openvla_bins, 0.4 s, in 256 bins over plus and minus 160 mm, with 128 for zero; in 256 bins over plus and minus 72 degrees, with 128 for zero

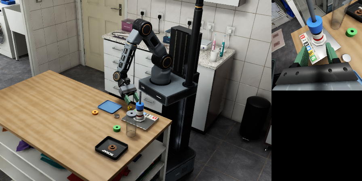R -17 63 1727, 44 81 -39, -85 24 -46, 52. Base. Camera 1001, 3 -87 -49

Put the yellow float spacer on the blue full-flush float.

102 120 184 128 129 129 130 128 128 128
